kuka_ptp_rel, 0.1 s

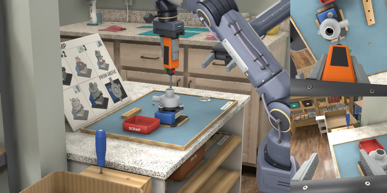R joints 38 6 40 127 61 53 -122, 358 -40 205, 16 93 -34, 99 -17 0, 80. L joints -23 45 20 52 -25 96 -76, 518 -16 232, -3 -9 -100, 90 -43 1, 42. Torso joints 460. Base. Camera -157 1469 546, 44 -85 -27, -89 -46 -1

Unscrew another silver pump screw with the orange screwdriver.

L: GRIP(32.2)
